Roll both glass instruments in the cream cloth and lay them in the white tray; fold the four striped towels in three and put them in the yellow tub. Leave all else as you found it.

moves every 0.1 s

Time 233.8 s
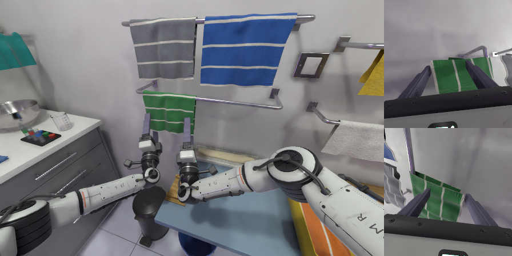C532 R493580386498464593511593536095e549556302 L448584402485466593489407465095e411581287 E500532

R499501499500500500460e505505499 L499501500500500500460
R499502498e504506499 L499502499
R500503498500500500460e503507499 L499503498500500500460
R499503498501500500460e503507498 L499504498500500500460
R499504498500500500460e503508498 L499504497500500500490
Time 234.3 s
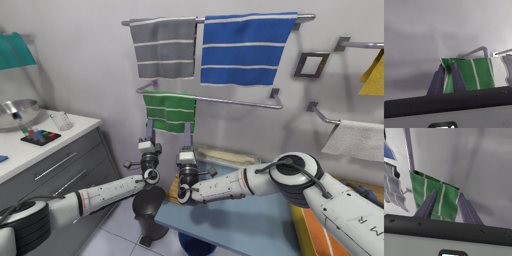C532 R493582385498464593511593536050e550560301 L447585402485466593489407464017e411581287 E500532

R499504497500499500460e502508499 L499504497500500500491
R499504497500499500461e502507499 L499504497500500500483
R499504497500500500500 L500504498
R500503498 L500503498
R500502499 L500502499
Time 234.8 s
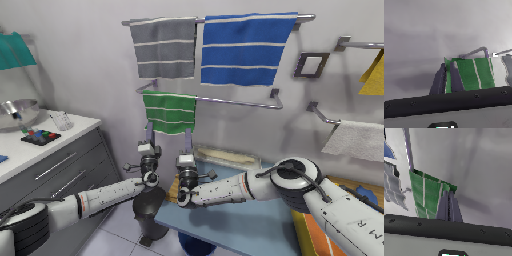C532 R493583384498464593511593536002e551563300 L447587400485466593489407464012e411582286 E500532

R499502499 L499502499
hold
R500500500
hold
hold
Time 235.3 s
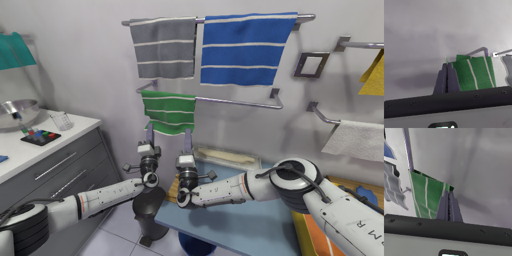C532 R493584383497464593511593536002e551563300 L447588400485466593489407464002e410582286 E500532

hold
hold
hold
hold
hold
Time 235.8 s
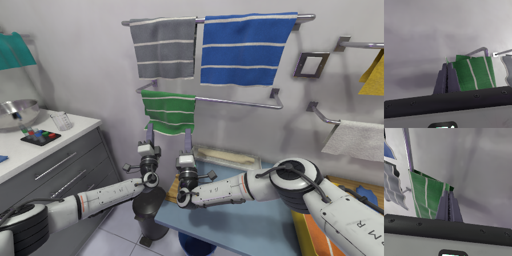C532 R493584383497464593511593536002e551563300 L447588400485466593489407464002e410582286 E500532

hold
hold
hold
hold
hold
R499497497498500501500 L499495497498500501500
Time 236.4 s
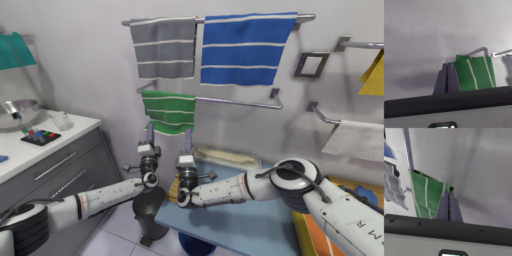C532 R493584383497464593511593536002e551563300 L447588400485466593489407464002e410582286 E500532

R498493493495500502500 L497490493495500502500
R497488490493500502500 L495485489493500502500
R497485488492500503500 L494482486492500503500
R496483485490500503500 L493479484491500503500
R495483483489500503500 L493478483490500504500
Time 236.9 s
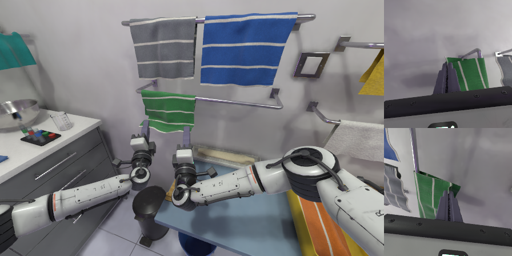C532 R491577377498478598507597522002e557555302 L444579394486479597493403478002e397577282 E500532

R495483483489500504500 L493478481489500504500
R495483483489500504500 L492479481489500504500e477477493
R495482482489500504500 L493480480489500504500e479476494
R494483481489500503500 L493481480489499504500
R494483480490500503500e501485501 L493482479489499503500
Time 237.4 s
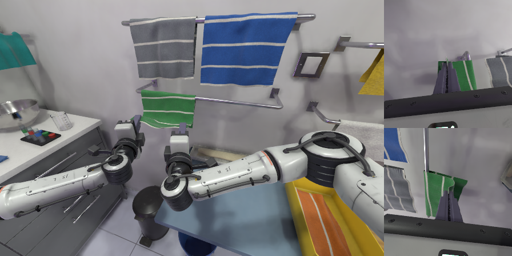C532 R488569369499497600501600503002e561547303 L441569384487497599499400497002e385565278 E500532

R494483480491499503500e501484501 L493481478490499503500
R494483480491499503500 L492482478491499503500
R494483480492499502500 L492482478492499502500
R494483479492499502500 L492482477492498502500
R493484478492499502500 L492482477492498502500
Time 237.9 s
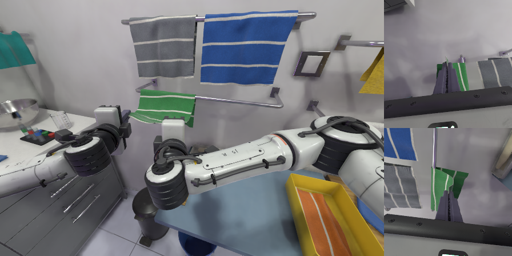C532 R485558356496516599496599484002e561539304 L437557370485515598504401516002e379555274 E500532

R493484478492499502500 L492483477492498502500e494481496
R493483478492499503500 L492483476491498502500
R493483478492499503500 L492483475491498503500
R493484477491499502500 L492484474492499503500
R493484477491499502500e491487499 L492485474492498502500
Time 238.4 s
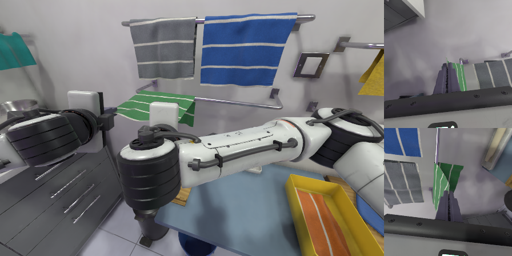C532 R481550343493531595492595468002e557535303 L432549356481529594508405531002e375547271 E500532

R493484476492498502500e493477497 L492485474491498502500
R493484476492499502500e494468495 L493485474491498503500
R493484475492499503500e494466493 L493485473492498503500
R493485476492499502500e495469492 L493487473492499502500
R494487478493499502500e495474492 L493488476492499502500
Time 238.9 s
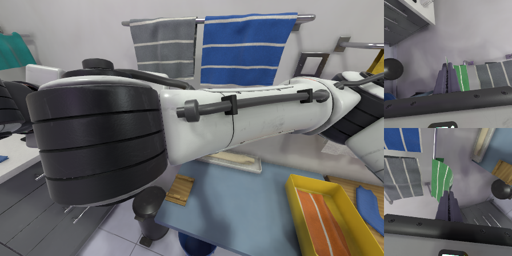C532 R477541330489545589490588454002e553520300 L429541342477542588511412546002e375538271 E500532

R494490482494499502500e496481493 L494491481494499501500e499483497
R496493487495499501500e498487495 L496494486496499501500e498483495
R498496494e499493497 L498497493498499501500e499489497
hold
hold
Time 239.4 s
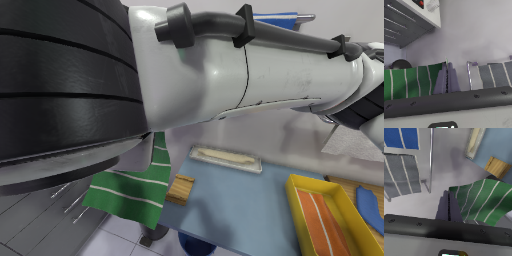C532 R476537324487550585489585448002e552513298 L427537335475548584512415551002e374532269 E500532

L500500500
hold
hold
hold
hold
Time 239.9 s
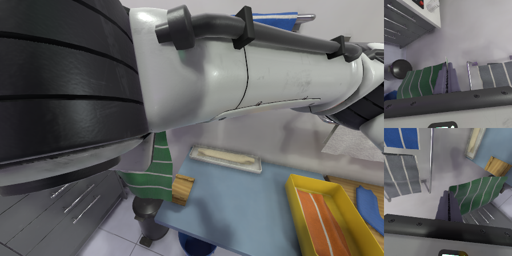C532 R476537324487550586489585448002e552513298 L427537335475548584512415551002e374532269 E500532

hold
R500500499
hold
hold
hold
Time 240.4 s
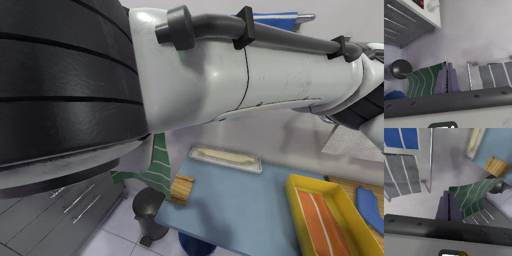C532 R476538324487550586489585448002e552513298 L427537335475548584512415551002e374532269 E500532

B500500497
B500500490
B500500479
R501500501 L501500501 B500500467
B500500456
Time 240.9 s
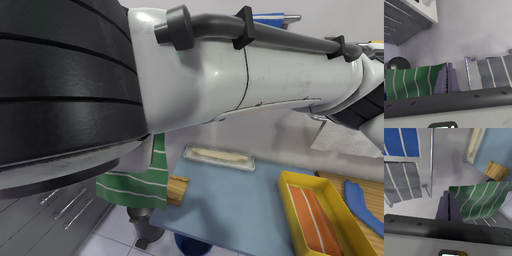C532 R476537324487550586489585449002e552513298 L427537335475548584512415551002e374532269 E500532

B500500447
R501500500 L501500500 B500500439
B500500433
L501500500 B500500428
B500500425
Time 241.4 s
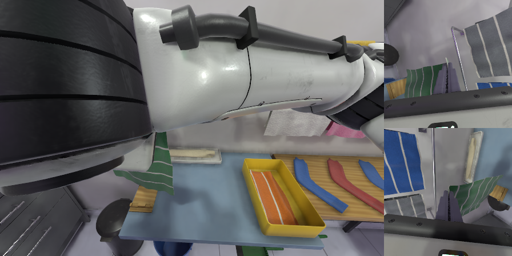C532 R476537324487550586489585448002e552513298 L427537335475548584512415551002e374532269 E500532

B500500423
R501500500 B500500422
L501500500500501500500 B500500424
B500500427
R499500499 B500500433
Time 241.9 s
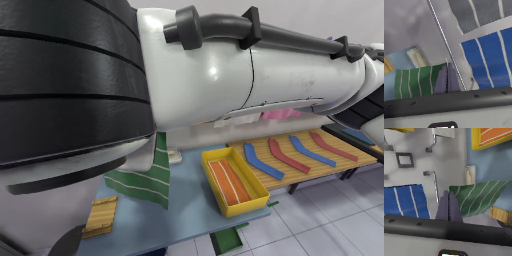C532 R476538324487550585489585448002e552514298 L427538335476548584512415552002e374532269 E500532

L499500499 B500500439
B500500447
B500500456
B500500467
R499500500 L499499500 B500500477
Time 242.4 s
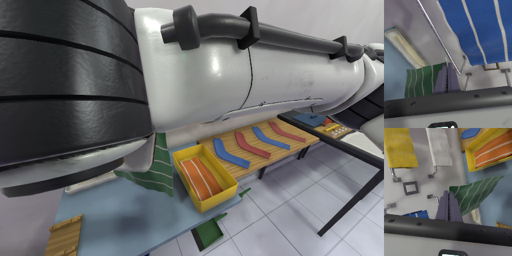C532 R476538324487550585489585448002e552513298 L427538335476548584512415551002e374532269 E500532

B500500488
R498500500 L498500499
hold
hold
R501500500
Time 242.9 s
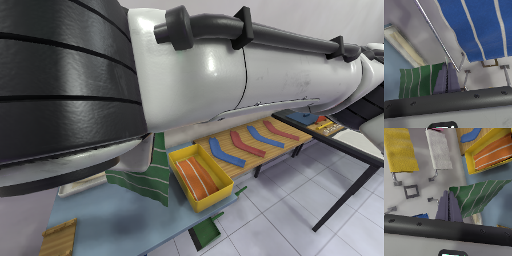C532 R476538324487550585489585448002e552513298 L427538335476548585512415551002e374532268 E500532

L501500500500499500500
hold
hold
hold
hold
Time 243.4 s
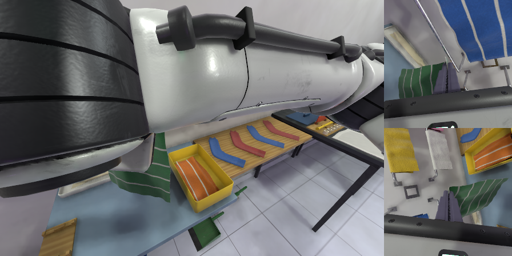C532 R476538324487550585489585448002e552513298 L427538335475548584511415551002e374532269 E500532

hold
hold
hold
hold
hold
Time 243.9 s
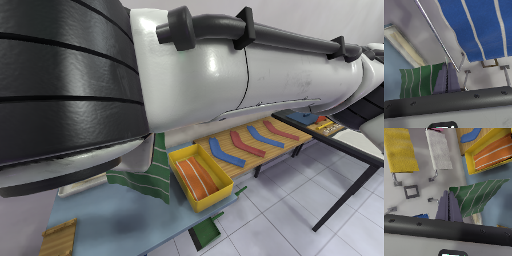C532 R476538324487550585489585448002e552513298 L427537335475548584511415551002e374532269 E500532

hold
hold
hold
hold
hold
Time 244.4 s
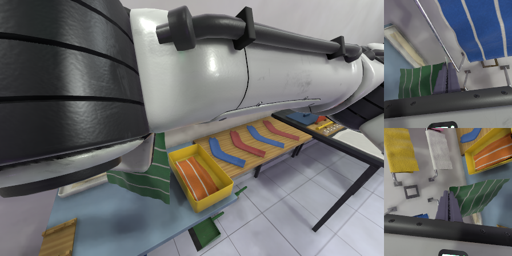C532 R476538324487550585489585448002e552513298 L427538335475548584511415551002e374532269 E500532

hold
hold
hold
hold
hold
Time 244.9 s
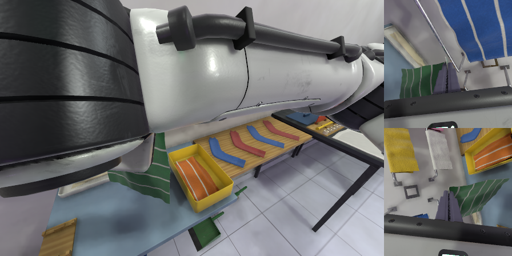C532 R476538324487550585489585448002e552513298 L427538335475548584511415551002e374532269 E500532

hold
hold
hold
hold
hold
R501500500 L502500501
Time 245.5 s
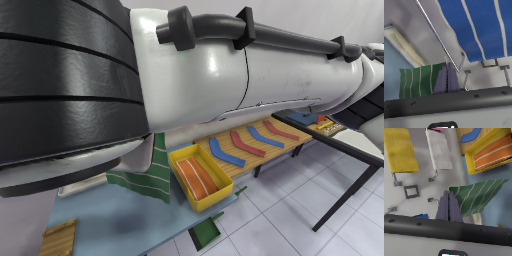C532 R476538324487550585489585448002e552513298 L427538335475548584511415551002e374532269 E500532

R503499501500501500500e503493497 L503500502500501500500e500496499
R504499502e505489496 L504500503e499494497
R504499501500501500500e504490496 L504500503500501500500e499495498
R506499502500502500500e504491496 L507500505500502500500
R508499504500503500500e506490496 L510500507500503500500
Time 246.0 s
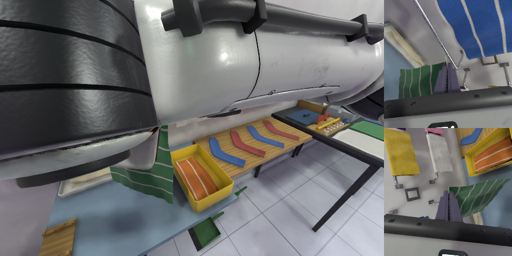C532 R478537325490550586488585449002e554509296 L430537337477548585513415551002e375530269 E500532

R512499505500504500500e508487494 L513500510500504500500
R514498505500505500500e509484492 L516500512501505500500
R516498506500506500500e510484491 L519500514501506500500
R518498507500506500500e510484490 L521500516501507500500
R520498508500507500500e510483489 L524500518500508500500
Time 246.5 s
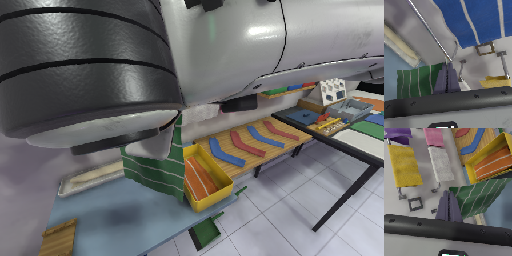C532 R487536329499550587483585451002e559501292 L440538345486547587518415549002e378530274 E500532

R521498509501508500500e509483489 L527501520500508500500
R523498510501509500500e508485489 L528501523501509499500
R523499510500509500500e507485488 L529501524501510499500
R522499510500509500500e505485488 L530500524501510500500
R522498510501510499500e503486488 L530500525502509500500e515508515
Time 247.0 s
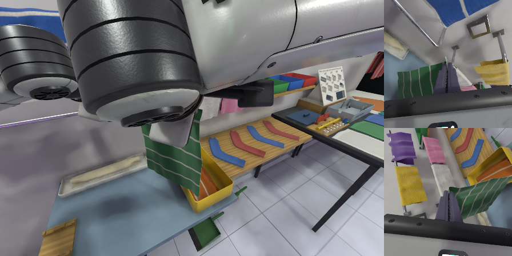C532 R499536334514549586475586456002e564493286 L455538358502546589526414545002e385532281 E500532

R522498509501510500500e501487488 L530501525501509499500
R520499509500509500500e501492492 L529501525501510499500
R519500509500510500500e499493493 L529500525501510500500
R518501509500511500500e495491492 L529501525501511500500
R515500510500511500500e492494496 L528501527500511500500
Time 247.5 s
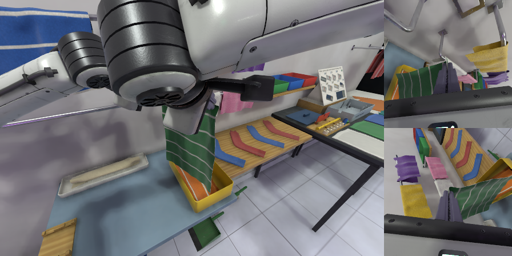C532 R510535339530548582467586462002e563487281 L471539372518546587533414539002e393535288 E500532

R512500512500511500500e491500501 L527501529500512500500
R510502514500511501500e487500500 L527502530500512501500
R509503515500511501500e484497498 L526503530500512501500
R508503515500511501500e483500500 L526503529500512500500
R509503515500512501500 L526503527500512500500
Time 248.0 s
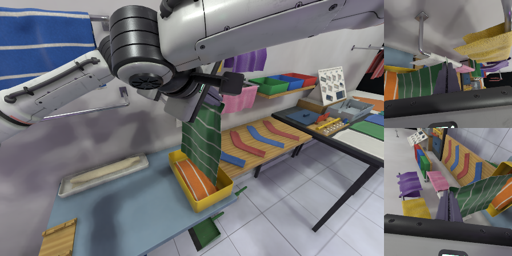C532 R515536347546549574458585469002e556486281 L486540389537547580542415531002e403536294 E500532

R511505514499512501500 L527504524500512501500
R513506513499511501500e489503503 L527505521500511501500
R517509512499507501500e497499499 L526508517500508501500
R519512510500504502500e507500500 L524512513499504502500
R519517509499502502500e513504504 L520517509
